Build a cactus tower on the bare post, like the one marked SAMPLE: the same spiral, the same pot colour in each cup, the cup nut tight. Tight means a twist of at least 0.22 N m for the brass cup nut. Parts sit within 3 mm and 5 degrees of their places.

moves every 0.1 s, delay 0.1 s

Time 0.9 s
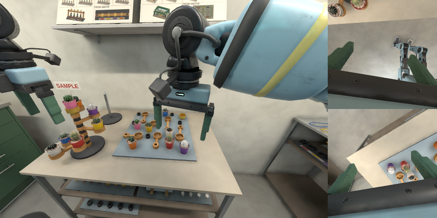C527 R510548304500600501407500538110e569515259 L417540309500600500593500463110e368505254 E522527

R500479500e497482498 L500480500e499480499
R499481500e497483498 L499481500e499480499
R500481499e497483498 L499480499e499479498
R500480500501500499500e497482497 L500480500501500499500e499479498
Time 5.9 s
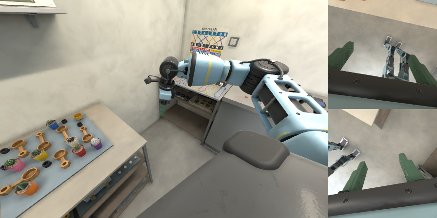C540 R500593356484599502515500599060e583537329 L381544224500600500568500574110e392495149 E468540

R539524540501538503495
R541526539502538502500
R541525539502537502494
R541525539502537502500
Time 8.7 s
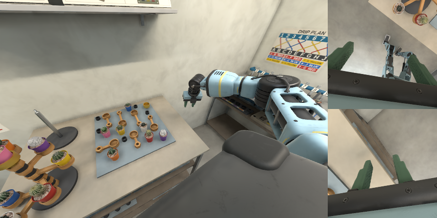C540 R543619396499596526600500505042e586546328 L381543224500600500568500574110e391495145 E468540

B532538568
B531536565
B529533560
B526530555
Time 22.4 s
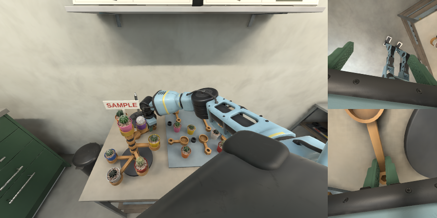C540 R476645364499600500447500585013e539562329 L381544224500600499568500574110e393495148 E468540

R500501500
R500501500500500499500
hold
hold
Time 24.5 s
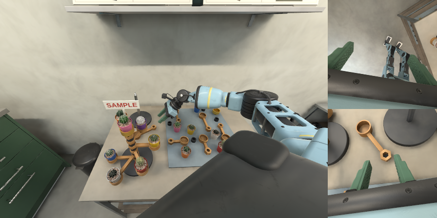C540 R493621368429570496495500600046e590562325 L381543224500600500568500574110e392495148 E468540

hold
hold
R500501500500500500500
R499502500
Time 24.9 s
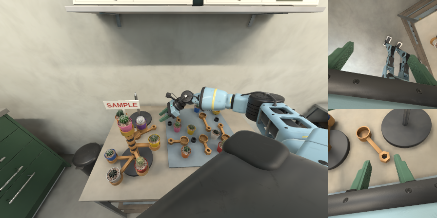C540 R493621368427568497496500600046e591562324 L381544224500600499568500574110e393495148 E468540

R494509500
R487518499
R481527499
R478532500
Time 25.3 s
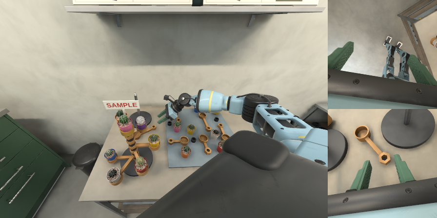C540 R490626368427568497496500600046e588564325 L381543224500600499568500574110e393495148 E468540

R480533500
R483532499
R490528499500501500500
R495522500
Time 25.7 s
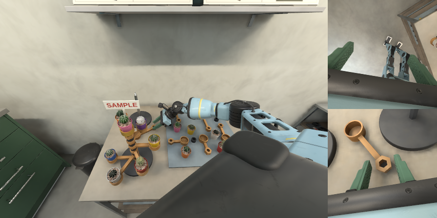C540 R481641368427568497496500600046e577574325 L381543224500600499568500574110e393495148 E468540

R499512501
hold
hold
R500501500500500500473
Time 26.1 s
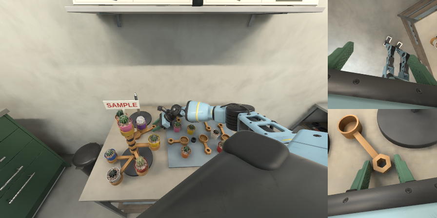C540 R481644368427568498497500600046e576576325 L381543224500600500568500574110e393495149 E468540

hold
hold
hold
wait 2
R500487500
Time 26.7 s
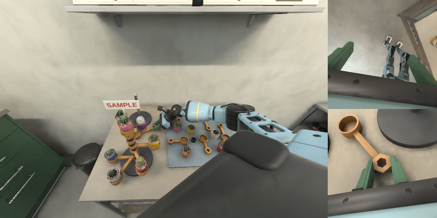C540 R481644368427568498497500600031e576576325 L381544224500600499568500574110e393495149 E468540

R498470502500502500500e508479506
R494452508500507500500
R490445511500511500500
R487441513500514500500
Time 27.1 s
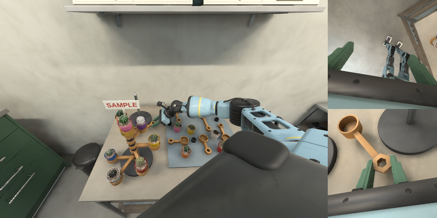C540 R480633369427568501502500600031e579568327 L381543224500600499568500574110e393495148 E468540

R486440514500516500500
R486439515499516500500
R487440515499516500500
R487441514500516500500e490465504
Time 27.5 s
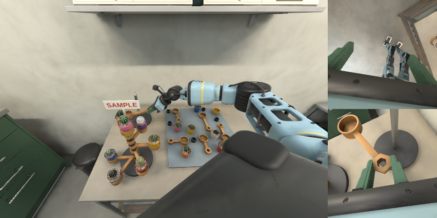C540 R474607376429568517524500597031e579553330 L381543224500600499568500574110e393495148 E468540

R488444513500515500500e488467503
R490454511500512500500
R493468508500509500500
R496483505
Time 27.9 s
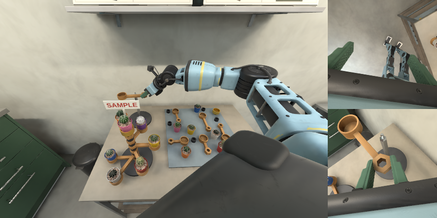C540 R469584381434568532543500590031e575540331 L381544224500600499568500574110e393495149 E468540

hold
R500500500
hold
R498500501
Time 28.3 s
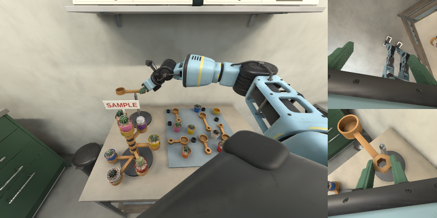C540 R468579382436568535547500588031e573538331 L381543224500600499568500574110e393495148 E468540

R489501506500501501500
R480502511
R477503513
R478503513
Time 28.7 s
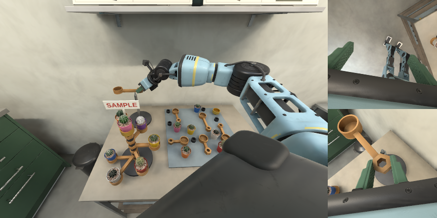C540 R461580386435568535548500588031e565539332 L381543224500600499568500574110e393495148 E468540

R482502511
R486502508500501501500
R491505505
R495507503
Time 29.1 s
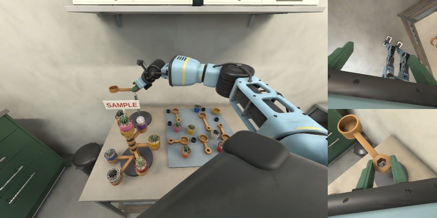C540 R455581390435567535548501588031e559540333 L381543224500600499568500574110e393495148 E468540

R498509502
R500511501
R500511500
R500510500
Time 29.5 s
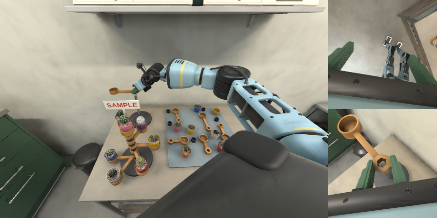C540 R454586390435567535548500588031e557542333 L381543224500600499568500574110e393495148 E468540

R500509500
R500509500
R500508500
R500507500
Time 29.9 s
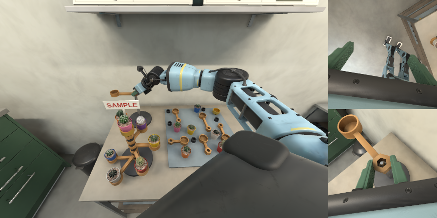C540 R454590390435567535548501588031e556544333 L381543224500600499568500574110e393495148 E468540

R501504500
hold
hold
R501512500e499502500
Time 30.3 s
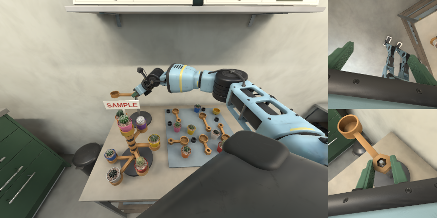C540 R454591390435567535548501588031e556545333 L381543224500600499568500574110e393495148 E468540

R500525500e497508500
R500537500e495516500
R500543500e495520499
R500546500e493522498
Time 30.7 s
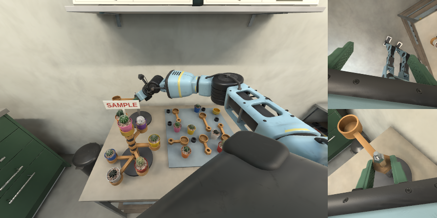C540 R454602390435567535548501588031e555548333 L381543224500600499568500574110e393495148 E468540

R500547500
R500546500
R500546500
R500544500
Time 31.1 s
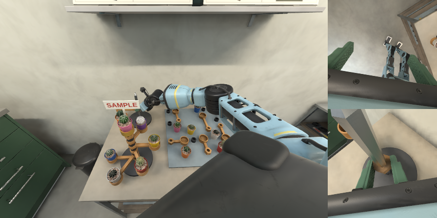C540 R454623390435568535548500588031e552559332 L381543224500600499568500574110e393495148 E468540

R500541500
R500532500
R500523500
R500512500
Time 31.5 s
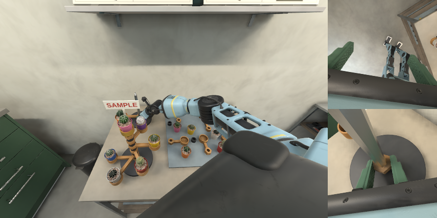C540 R454639390435567535548500588031e546571328 L381543224500600499568500574110e393495148 E468540

R500504500
hold
hold
R500500500500500500512
hold
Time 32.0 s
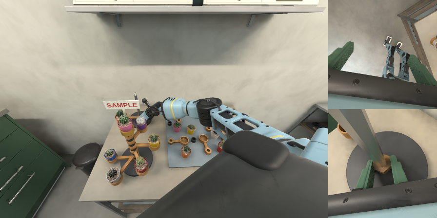C540 R454640390435567535548500588031e546572328 L381543224500600499568500574110e393495148 E468540

hold
hold
hold
hold
R507489496
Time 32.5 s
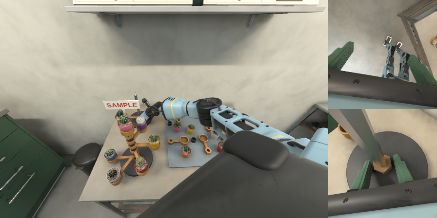C540 R454640390435567535548500588043e546572328 L381543224500600499568500574110e393495148 E468540

R515479493500501500500
R522475493500504500500
R525480492500506500500
R527483495500509500500
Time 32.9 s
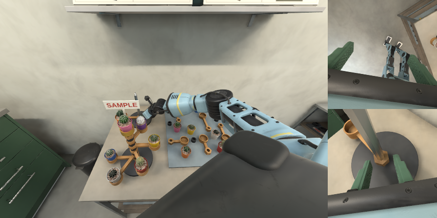C540 R461632388437567538552500586043e554564331 L381543224500600499568500574110e393495148 E468540

R530489499499515500500
R534494503499521500500
R538497504500524500500e526508494
R546496505500528500500e525506494
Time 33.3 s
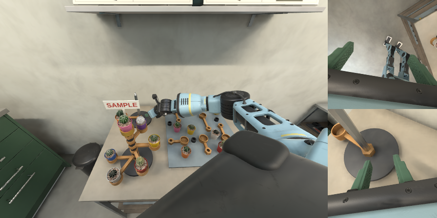C540 R475628387448568552571500571043e568564330 L381543224500600499568500574110e393495148 E468540

R554495505500533500500e525505493
R560496505500536500500e522504493
R561495504500537500500e517502494
R561497502499536500500e513501496
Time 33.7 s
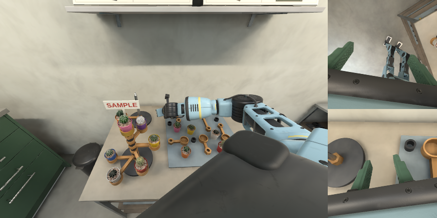C540 R501626390483567572597500523043e581567327 L381544224500600500568500574110e392495149 E468540

R561497501499536500500e510500497
R561497501499537499500
R560496500499537499500
R561497498499537499500
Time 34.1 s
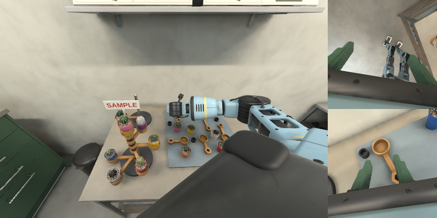C540 R527624390522568570595501470043e585567325 L381544224500600500568500574110e393495149 E468540

R561497497499537500500
R560497497499537500500
R559497496498536500500
R559496495498536500500e504495500
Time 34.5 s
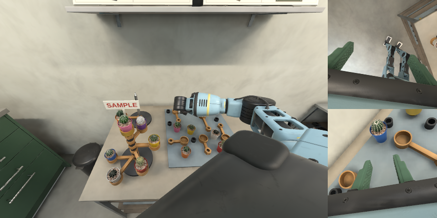C540 R553622388554568549566501425043e588567324 L381544224500600499568500574110e393495148 E468540

R558496495499536500500
R555496495500535500500
R550497494499533500500
R540496495499527500500
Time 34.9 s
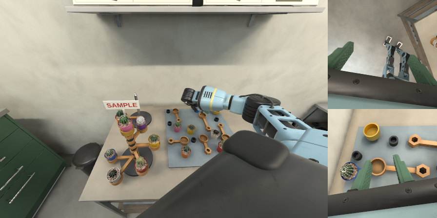C540 R577620386571569515520500402043e590565324 L381544224500600499568500574110e393495149 E468540

R528497497500519500500
R515499498500510500500
hold
R500500500
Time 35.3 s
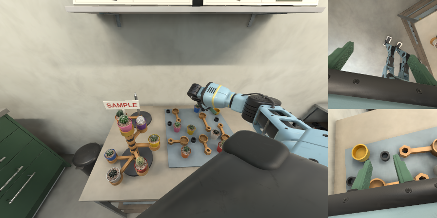C540 R585619385573569502502500400043e590565324 L381544224500600499568500574110e393495148 E468540

hold
R501501501
R507508500
R513517500
R519525500
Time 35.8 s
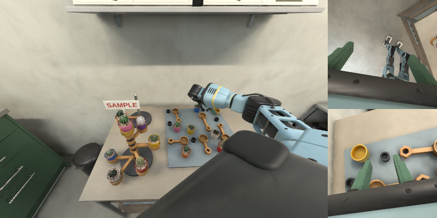C540 R588623385573569502502500400043e590566323 L381544224500600499568500574110e393495149 E468540

R522530500
R521532499
R517530500
R510526500
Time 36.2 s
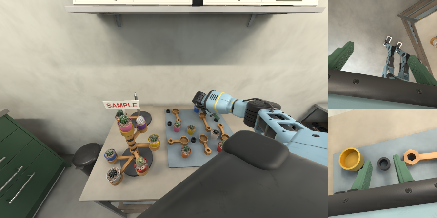C540 R595634385573568502502500400043e591569322 L381544224500600499568500574110e392495148 E468540

R504521500
R501513500
R500504500
hold
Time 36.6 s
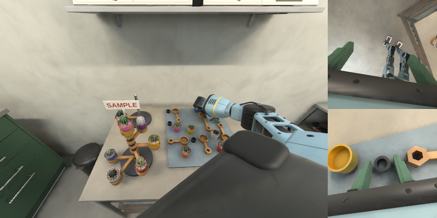C540 R597641385573568502503500400043e590573321 L381544224500600500568500574110e393495149 E468540

R500500499500500499474
R500500500
hold
hold
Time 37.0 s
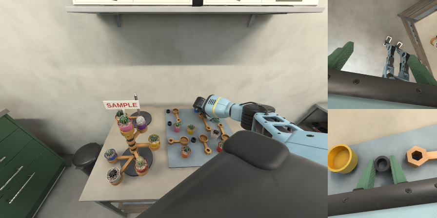C540 R597641385573568502503500400029e589573321 L381544224500600499568500574110e393495149 E468540

hold
hold
R498487500500499500500
R493474500500496500500
R477469501500487501500
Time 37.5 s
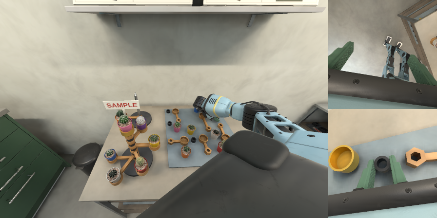C540 R596636385573568504505500400029e592570321 L381544224500600499568500574110e393495148 E468540

R459472501500478500500
R448473501500473499500
R444475501500471500500
R443476501500470500500e500489503
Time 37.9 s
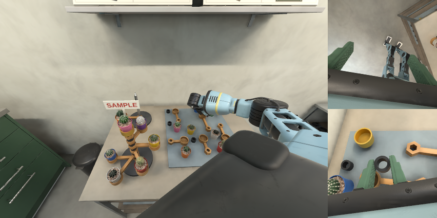C540 R579626385568568527537500407029e595567321 L381544224500600499568500574110e393495149 E468540

R443476501500470500500
R442475501500470500500
R441476500500470500500
R441476500500470500500
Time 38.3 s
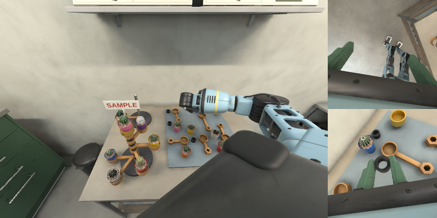C540 R554615386550568554573500432029e594563322 L381544224500600499568500574110e393495149 E468540

R440476499500469500500
R440476498500470500500
R440475498500470500500e489491507
R440475498500470501500e489490507
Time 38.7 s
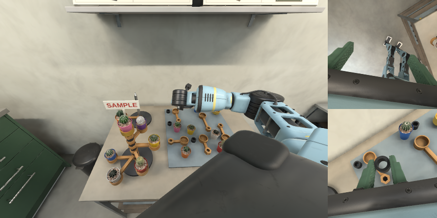C540 R525603385518568571597499476029e589560326 L381544224500600499568500574110e393495149 E468540

R440476496500470501500e488491507
R440476495500470500500
R440475495500469500500
R440475495500469501500
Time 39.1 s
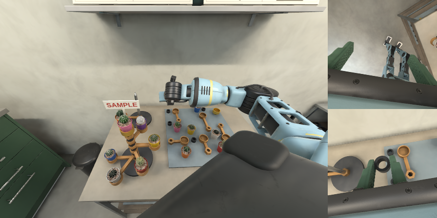C540 R499592383485568571598499521029e582556328 L381543224500600499568500574110e393495148 E468540

R440476494500470501500
R442477494500471501500e477489507
R446477494500473500500
R457481494500478500500
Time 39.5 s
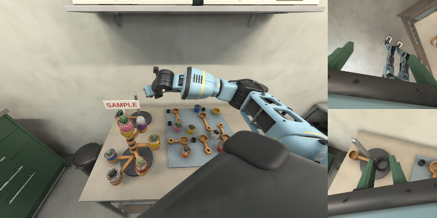C540 R477584381459568561583500556029e575553331 L381543224500600499568500574110e393495148 E468540

R469487496500484501500
R484493498500491501500
hold
hold
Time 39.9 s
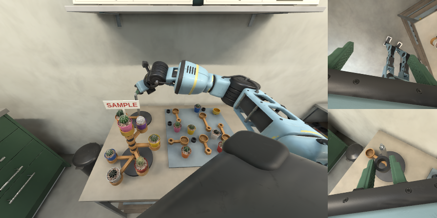C540 R465579379447568551570500572029e568551332 L381543224500600499568500574110e393495148 E468540

hold
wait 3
R501501501
hold
R500501500
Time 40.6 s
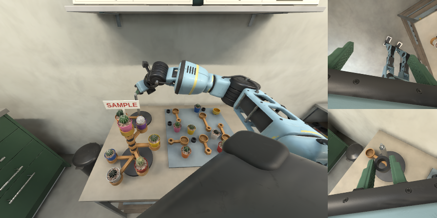C540 R466579379448568551570500572029e568551332 L381543224500600499568500574110e393495148 E468540

hold
hold
R491501508
R483502516
R480503519
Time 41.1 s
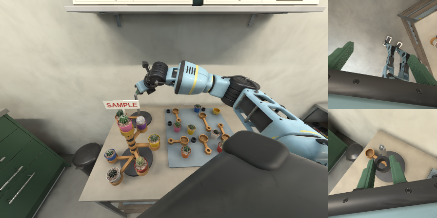C540 R464579381448568551570500572029e566551332 L381543224500600499568500574110e393495148 E468540

R482503518
R485502515
R489502512
R493504508
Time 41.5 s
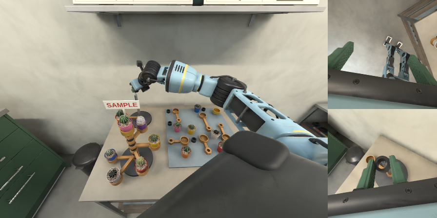C540 R457581388448568551570500572029e557552333 L381543224500600499568500574110e393495148 E468540

R496508504500500500500
R498510502
R500511501
R500511500
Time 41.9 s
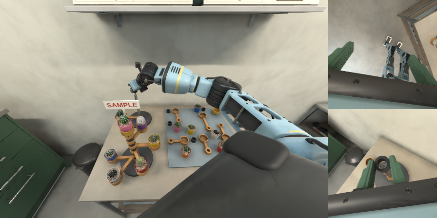C540 R454584391448568551570500572029e554554333 L381543224500600499568500574110e393495148 E468540

R500511499
R500510499
R500510500
R500510501e500501500
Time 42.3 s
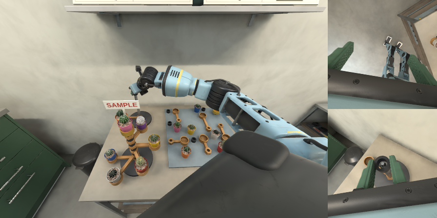C540 R454589390448568551570500572029e554556332 L381543224500600499568500574110e393495148 E468540

R501514500
R501520500
R500529500
R500540500
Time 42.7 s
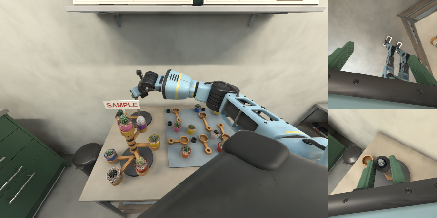C540 R454594390448568551570500572029e554557332 L381543224500600499568500574110e393495148 E468540

R500546500
R500550500
R500549500
R500548500e492519493
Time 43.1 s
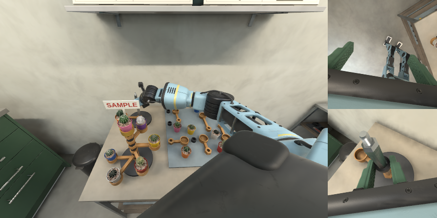C540 R454616390448569551570500572029e551569329 L381543224500600499568500574110e393495148 E468540

R500545500
R501535500
R501526499
R500513500
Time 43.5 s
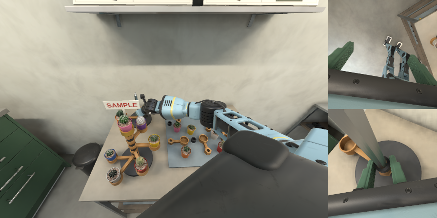C540 R454632391448568551570500572029e548575327 L381544224500600499568500574110e393495148 E468540

hold
hold
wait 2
R500499500
hold
